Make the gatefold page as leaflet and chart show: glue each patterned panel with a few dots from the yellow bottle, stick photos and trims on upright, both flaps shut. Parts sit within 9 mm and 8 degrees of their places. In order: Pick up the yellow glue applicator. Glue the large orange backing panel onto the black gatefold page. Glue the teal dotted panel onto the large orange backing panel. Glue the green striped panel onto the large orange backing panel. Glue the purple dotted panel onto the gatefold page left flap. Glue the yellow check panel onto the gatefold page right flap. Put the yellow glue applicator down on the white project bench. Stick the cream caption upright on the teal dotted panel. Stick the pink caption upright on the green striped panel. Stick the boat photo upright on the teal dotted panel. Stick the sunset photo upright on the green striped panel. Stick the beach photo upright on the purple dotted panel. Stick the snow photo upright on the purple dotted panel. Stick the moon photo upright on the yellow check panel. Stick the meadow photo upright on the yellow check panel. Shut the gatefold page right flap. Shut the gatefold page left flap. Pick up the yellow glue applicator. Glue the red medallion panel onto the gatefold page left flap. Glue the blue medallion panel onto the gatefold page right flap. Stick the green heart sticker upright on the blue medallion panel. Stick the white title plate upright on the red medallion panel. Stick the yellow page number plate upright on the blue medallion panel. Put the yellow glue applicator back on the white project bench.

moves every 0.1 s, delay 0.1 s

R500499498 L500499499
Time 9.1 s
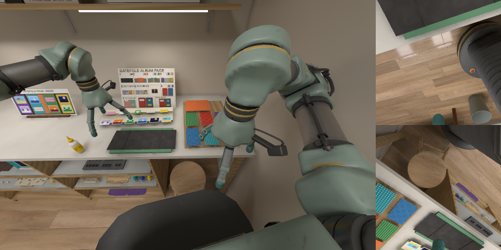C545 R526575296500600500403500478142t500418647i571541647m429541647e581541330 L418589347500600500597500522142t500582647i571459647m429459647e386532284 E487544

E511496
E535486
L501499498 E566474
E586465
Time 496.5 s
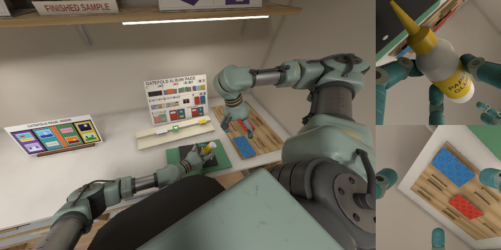C549 R559604336543590494467522592100t500442646i550529646m450529646e602542330 L525647326575524562443475578035t500534646i519489644m484488644e418615263 E471549

L480508484
L492506495
hold
hold
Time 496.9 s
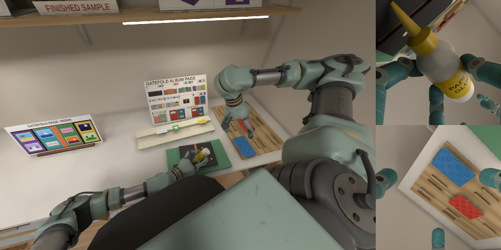C549 R559605336543590494467522592100t500442646i550529646m450529646e602542330 L519649323575524562443475579035t500535646i518489644m484488644e414617258 E471549

L499500499
hold
hold
hold
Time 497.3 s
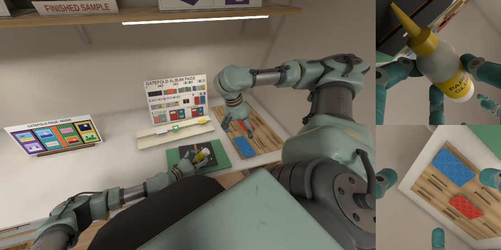C549 R559604336543590494467522592100t500442646i550529646m450529646e602542330 L519649323575524562444475579035t500535646i518489644m484488644e414617258 E471549

L500499499
L502496499
L505492503
L504489519
L500490538
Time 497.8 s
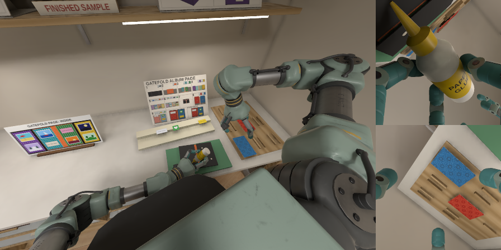C549 R559604336543590494467522592100t500442646i550529646m450529646e602542330 L521648325575524562443475579035t500534646i519489644m484488644e415615260 E471549

L493495550
L489501549m505520492
L487505532
L489507513
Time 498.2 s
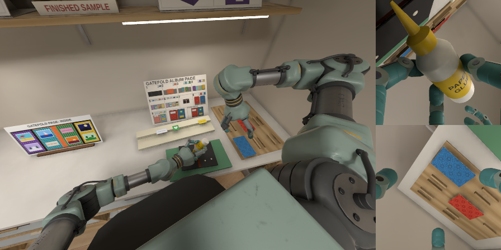C549 R559605336543590494467522592100t500442646i550529646m450529646e602542329 L518648342575524561443475579035t500535646i519489644m484488644e419613265 E471549

L493506500
hold
hold
hold
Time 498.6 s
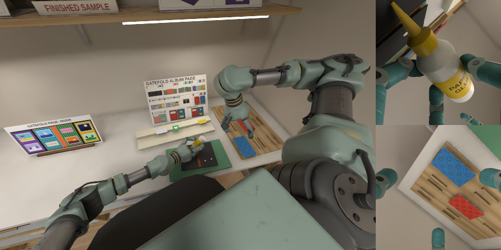C549 R559604336543590494467522592100t500442646i550529646m450529646e602542330 L516649343575524561444475579035t500535646i518489644m484488644e419614264 E471549

hold
hold
hold
hold
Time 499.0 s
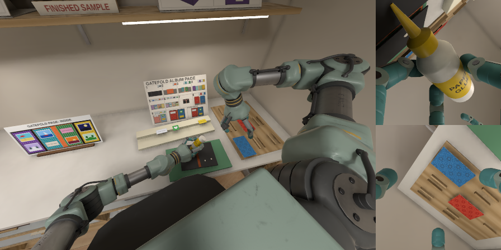C549 R559604336543590494467522592100t500442646i550529646m450529646e602542330 L516649343575524562444475579035t500535646i518489644m484488644e419614264 E471549

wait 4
L499499498
L502495499
L501492499
L488491496
L472494493
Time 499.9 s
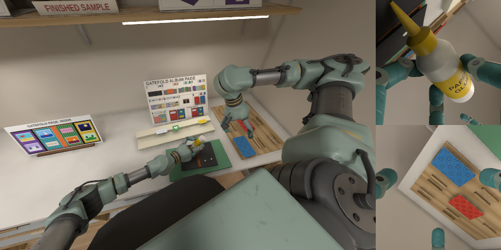C549 R559605336543590494467522592100t500442646i550529646m450529646e602542329 L516648343575524562443475579035t500534646i519489644m484488644e418613265 E471549

L469501493
L479505495
L491505497
hold
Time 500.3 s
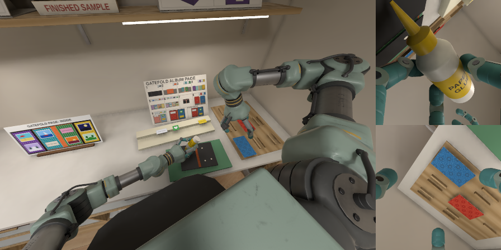C549 R559604336543590494467522592100t500442646i550529646m450529646e602542330 L507649341575524562443475579035t500535646i518489644m484488644e413614261 E471549

hold
hold
hold
L499499498
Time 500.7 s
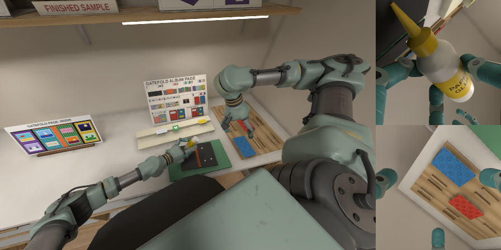C549 R559605336543590494467522592100t500442646i550529646m450529646e602542329 L507649341575524562443475579035t500535646i518489644m484488644e412614260 E471549

hold
L500499498
L503496499
L506492496
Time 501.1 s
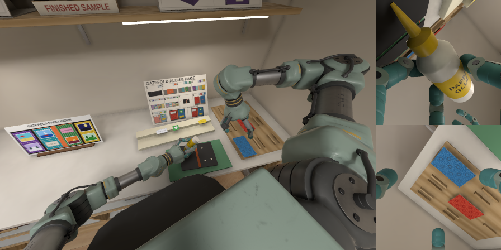C549 R559604336543590494467522592100t500442646i550529646m450529646e602542330 L507649341575524562443475579035t500535646i518489644m484488644e412614261 E471549

L511489481
L513489463
L511494449
L506500447e487507482
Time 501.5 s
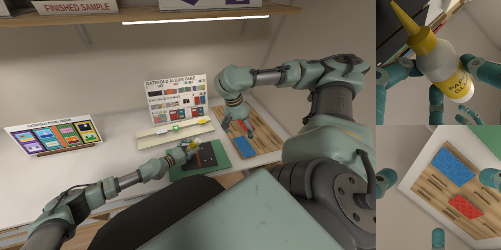C549 R559605336543590494467522592100t500442646i550529646m450529646e602542329 L511647333575524562443475579035t500535646i519489644m484488644e409613259 E471549

L499506462
L494508481
L494506494
L497502499
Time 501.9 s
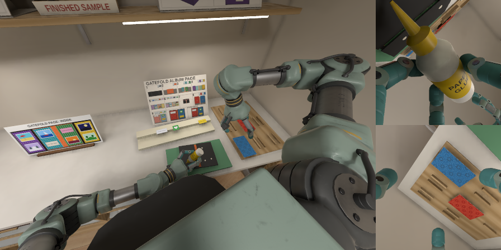C549 R559604336543590494467522592100t500442646i550529646m450529646e602542330 L511649321575524562443475578035t500535646i519489644m484488644e407616254 E471549

hold
hold
hold
hold
